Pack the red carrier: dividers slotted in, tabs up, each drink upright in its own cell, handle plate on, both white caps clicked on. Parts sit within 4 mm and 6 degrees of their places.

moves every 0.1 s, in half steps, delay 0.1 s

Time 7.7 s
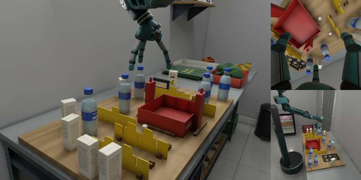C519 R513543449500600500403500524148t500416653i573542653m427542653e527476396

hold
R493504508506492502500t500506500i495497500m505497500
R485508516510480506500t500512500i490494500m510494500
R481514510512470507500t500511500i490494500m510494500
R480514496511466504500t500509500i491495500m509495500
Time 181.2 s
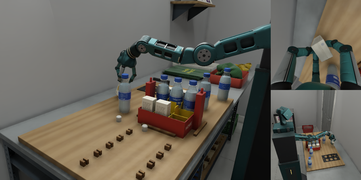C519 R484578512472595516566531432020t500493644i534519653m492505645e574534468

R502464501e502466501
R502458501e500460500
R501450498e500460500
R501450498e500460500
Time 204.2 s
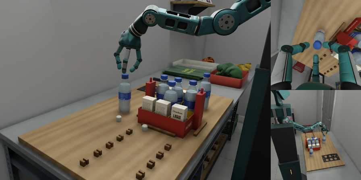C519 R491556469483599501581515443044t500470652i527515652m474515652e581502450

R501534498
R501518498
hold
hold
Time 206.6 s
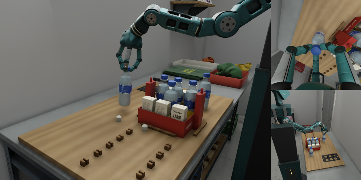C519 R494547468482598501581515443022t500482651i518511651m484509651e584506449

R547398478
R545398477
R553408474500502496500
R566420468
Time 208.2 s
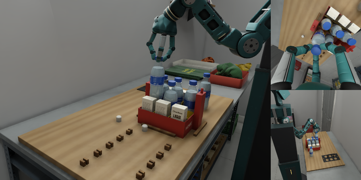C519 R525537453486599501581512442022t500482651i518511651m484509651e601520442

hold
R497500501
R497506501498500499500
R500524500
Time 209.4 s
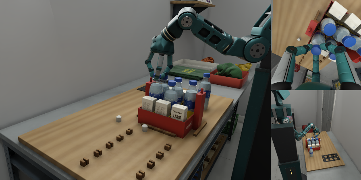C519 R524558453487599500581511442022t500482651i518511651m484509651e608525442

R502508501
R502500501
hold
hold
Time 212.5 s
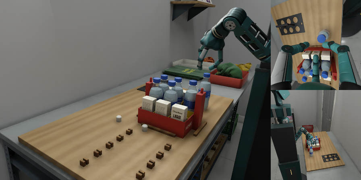C519 R583550483492595531522532408044t500470653i526515653m474515652e648534441

R514510508503508499500
R504504501
hold
hold
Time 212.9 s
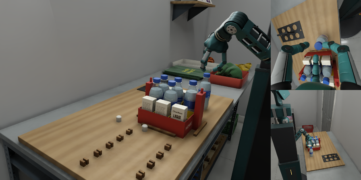C519 R586551485494594532517533407044t500470653i526515653m474515652e650534441

hold
R500522500
R500544500498502499500
R500546500
R498536499
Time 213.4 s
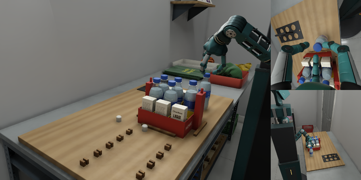C519 R586557485495595532516532407044t500470653i526515653m474515652e652534441

R501520498
R501506498
hold
hold
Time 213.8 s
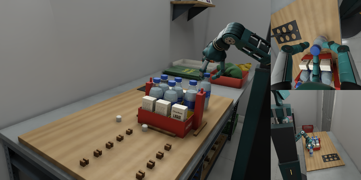C519 R586561485494595532516532407044t500470653i526515653m474515652e653534440

Rt500503500i497498500m502499500
Rt500506500i495497500m504498500
hold
Rt500506500i495497500m504498500
Rt500506500i495497500m504498500
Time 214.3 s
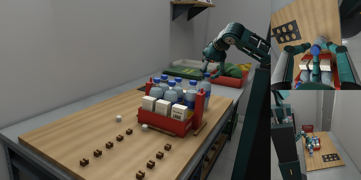C519 R586561485494595532516532407033t500476653i521512653m477513652e653534440

Rt500506500i495497500m504498500
Rt500501500i495497500m504498501
Ri500500499m504498500
Rt500509496i490494495m508495496
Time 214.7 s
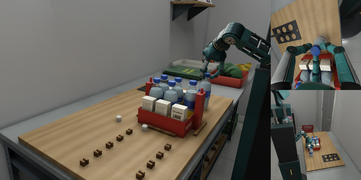C519 R586561485494595532516532407028t500478653i519511653m480511653e653534440

Rt500523489i476486485m523487486
Rt500531482i465479473m533481475
Rt500525487i471483480m527484482
R500496500t500524487i471483480m527484482
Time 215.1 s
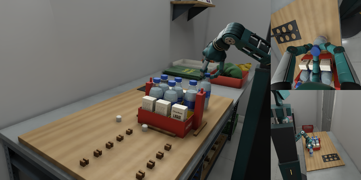C519 R586561485495595531516532407023t500481652i517510652m482510652e653534440

R500480500
R496462499502498501500
R482440491500492500500
R469424481498486499500t500527485i468481477m530482478
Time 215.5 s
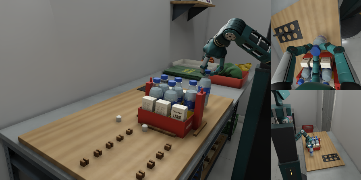C519 R584554484494595532519532407023t500481652i517510652m482510652e650534441

R453418471498480499500t500529482i465479472m534481474
R445420464500476500500t500532479i462478468m536479470
R442422460500474500500
R447422460498476499500
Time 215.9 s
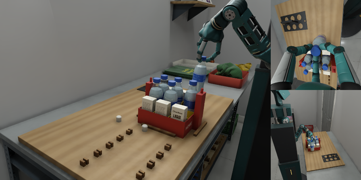C519 R573536476489595530534532412022t500482652i517510652m482510652e633533442

R450420457498476499500t500531480
R452420451498476499500
R456422447500476500500
R460426442501474503500
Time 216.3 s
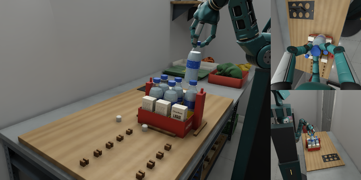C519 R562519466484595527550531419022t500482652i517510652m482510651e613527439

R461444429501470503500
R464466417501466503500
R469488409498466499500
R475508409495468496500
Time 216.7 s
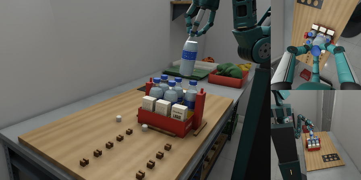C519 R554512449477595523567532433022t500482652i517510652m482510651e606523430

R481540422495472496500
R488568442495480496500
R495586468496488499500
R500590489
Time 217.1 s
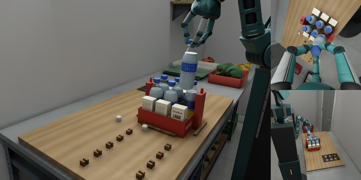C519 R551525435477596517578528444022t500482652i517510652m482510651e615527429

R503578499
R502556501
R502528501
R500508500
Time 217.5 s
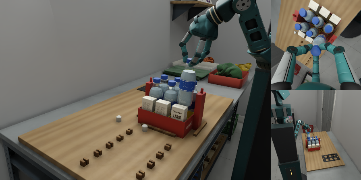C519 R551537435477596516578528445022t500482652i517510652m482510651e625531433

hold
hold
hold
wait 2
R501498503
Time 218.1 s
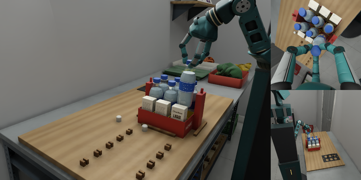C519 R551537435477596516578528444022t500482652i517510652m482510651e625531433

Rm537480469
hold
hold
R500500500500500496500
R497502501498500493500
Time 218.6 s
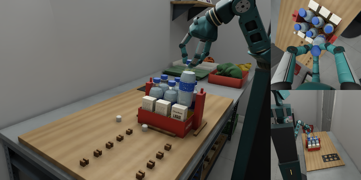C519 R551537435477596516578528444022t500482652i517510652m482510651e624531433

R497502501
R498500499501500498500
hold
hold
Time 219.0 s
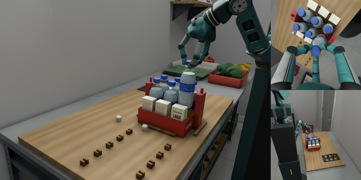C519 R551538435480597516579525444022t500482652i517510652m482510651e623530433

hold
R500502500
R500506500
R500522500
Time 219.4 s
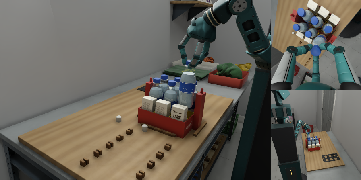C519 R551539435480597516579525444022t500482652i517510652m482510651e623531433

R501536498
R503540499t500530481m537480469
R502540501m537480469
R502550501m537480469
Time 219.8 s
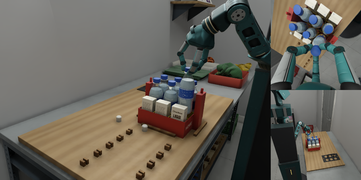C519 R551546435480597516579525444022t500482652i517510652m482510651e628532435

R500558500m537480469
R500554500m537480469
R500544500m537480469
R502524501m537480469
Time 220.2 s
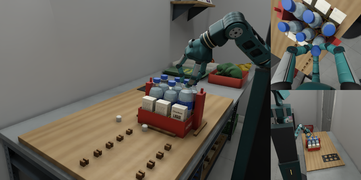C519 R551558435481597516579525444022t500482652i517510652m482510651e634533436

R502508501m537480469
Rm537480469
Rm537480469
Rm537480469
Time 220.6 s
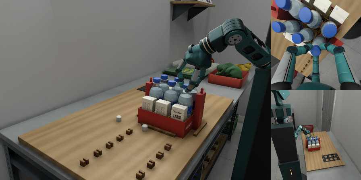C519 R551560435480597516579525444022t500482652i517510652m482510651e634533437

Rm537480469
Rt500524487i469482478m530484479
Rt500508497i488493495m511494495
Rt500499500i500500501m500500501
Rt500499500i501501500m499500500
Rt500499499i501501499m499501499
Rt500499499i501501499m499501499
Rt500494500i505503500m495503500
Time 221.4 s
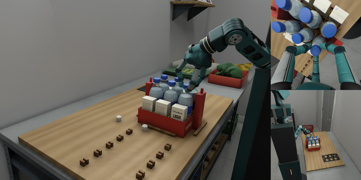C519 R551560435480597516579525444028t500479652i519511652m480512652e634533437

Rt500490500i508505500m492505501
R500500500t500492500i506504500m494503501
Rt500496500i503502500m498501500
hold
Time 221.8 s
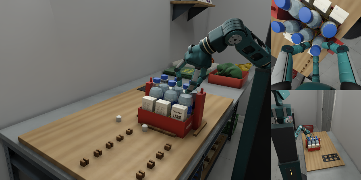C519 R551561435480597516579525444044t500469652i526515652m474515652e634533437

hold
hold
hold
R498500499
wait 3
R500476500
R500454506498502499500
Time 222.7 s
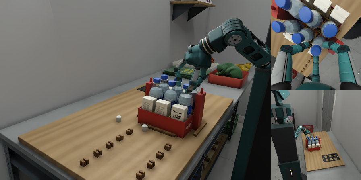C519 R551560435481597516579525444044t500469652i526515652m474515652e633533436

R497450535498508499500
R495460569498514499500
R493478590496518499500
R491492600496520499500
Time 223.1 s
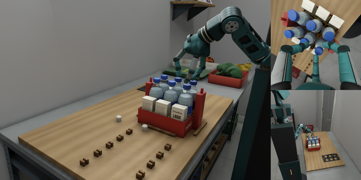C519 R550551445482597516575524438044t500469652i526515652m474515652e629532438

R492500604496520499500
R492504604498520499500
R493510600497520501500
R494520598497518501500
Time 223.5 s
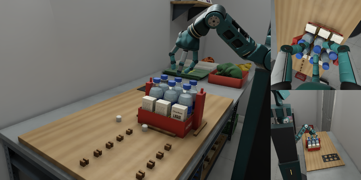C519 R548551468485598515565521427044t500469652i526515652m474515652e625531443

R493526600497516501500
R491528600497514501500
R492530598497514501500
R492530598499514502500
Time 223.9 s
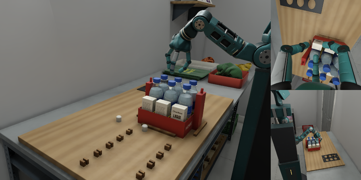C519 R547556487486598514557519420044t500469652i526515652m474515652e622530448

R493530596499512502500
R493530596499510502500
R492530598497508501500
R492530598497508501500
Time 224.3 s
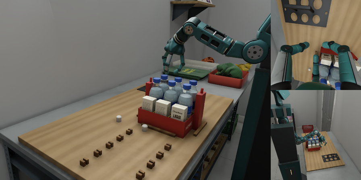C519 R545563511487598512549517414044t500469652i526515652m474515652e616526459

R490530597499508504500
R490530597499508504500
R492528593499506502500
R492528587499504502500
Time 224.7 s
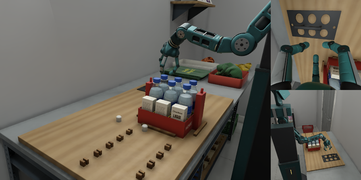C519 R543570532487599510543515411044t500469652i526515652m474515652e610519472

R494530566499502502500
R497528542499502502500
R497518518
hold
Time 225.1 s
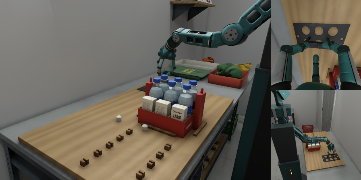C519 R542576545486599509541514410044t500469652i526515652m474515652e606513479

R498500499
hold
hold
R500520500t500502500i498499500m502499500
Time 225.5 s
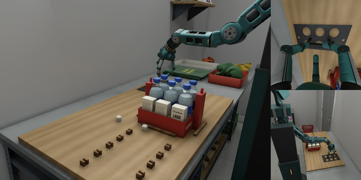C519 R542576545486599510541515410044t500469652i526515652m474515652e605513479

R500538500i496498499m503498499
R498540499t500513495i483490492m517490493
R498530499502500501500t500503500i498499500m502499500
R500516500t500509497i489494496m510494496
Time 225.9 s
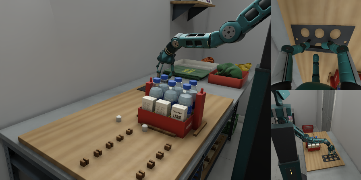C519 R542583545486599510541515410025t500477650i517510649m483510649e604511481

R501504498t500496503i507504504m493504504
hold
hold
Rt500501501i500500501m500500501
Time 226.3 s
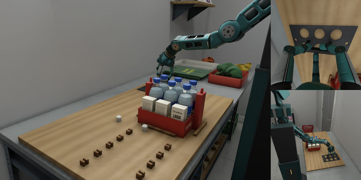C519 R542585545486598510541515410032t500475652i521512652m479512652e604511481

Rt500505500i496498500m504498500
hold
Rt500505500i496498500m504497500
Rt500505500i496498500m504498500
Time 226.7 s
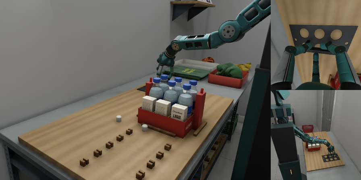C519 R542585545486598510541515410026t500479652i519511652m481511652e604511481

Rt500505500i496498500m504498500
Rt500505500i496498500m504497500
R500500500t500501500i496498500m505497500
Rt500499500i496498500m500500499
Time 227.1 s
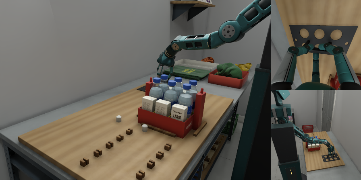C519 R542585545486598510541515410017t500484653i515508653m485509653e604511481

Ri495497500m500500499
Ri495497500
Rt500501499i498499499
Rt500513494i484491490m517490491
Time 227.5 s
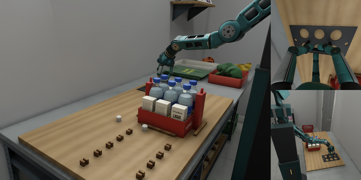C519 R542585545486598510541515410017t500483653i512507654m483510653e604511481

Rt500525486i471483476m531482478
Rt500530480i464479465m539477466
Rt500522484i470483471m537479469
R500496500t500515490i477487480m532482477
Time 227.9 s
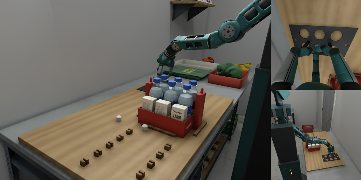C519 R542585545486598510541515410005t500493648i506503649m484509652e604511481

R500480500t500513492i478487482m530483479
R500462496
R501444475500502500500
R503430449500504500500t500515490i476486480m532481476
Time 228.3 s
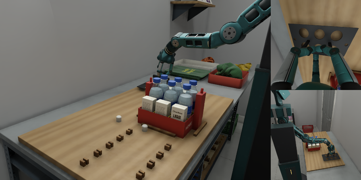C519 R542577543486598510541515410005t500493648i506503649m483510653e606515478

R502428428500504500500t500518488i473485476m535480472
R500432416500504500500t500520486i471483472m538478468
R500434412498504499500t500521484i469482470m540477466
R501434415498504499500
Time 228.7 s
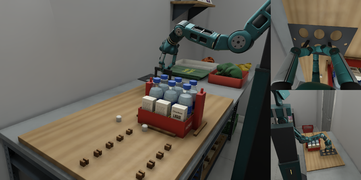C519 R542562526485598511538516409005t500494648i506503649m484509652e610522467

R501436415
R501436415499502497500
R499434414
R500434412498502499500
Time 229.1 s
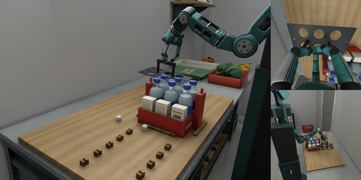C519 R542548508486598512537516408004t500494648i506503649m484509652e610524459

R500436412
R501442410
R501458404
R499478397501498498500
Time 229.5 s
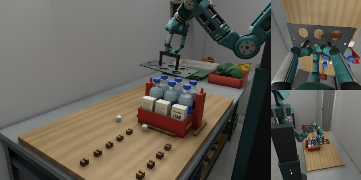C519 R543536488486598511536516408004t500494648i506503649m484509652e607524452

R499492392501496498500
R500496390498496499500
R501498393498494499500
R502500400
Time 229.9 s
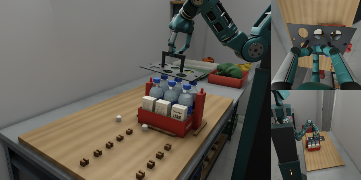C519 R543535464486598511539516409004t500494648i506503649m484509652e608525442

R502506423498496499500
R501512449498496499500
R500510472
R500504489
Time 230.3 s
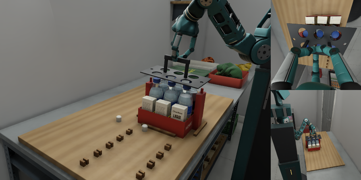C519 R543537452486598511541516410004t500494648i506503649m484509652e609525436

hold
hold
hold
R502502507492494499500
R502508511486488499500
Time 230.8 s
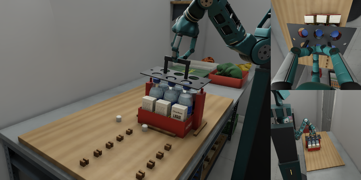C519 R543537452486599509542515410004t500494647i506503649m484509652e609525437

R500518511487492499500
R500524504
R502524501
R501520498
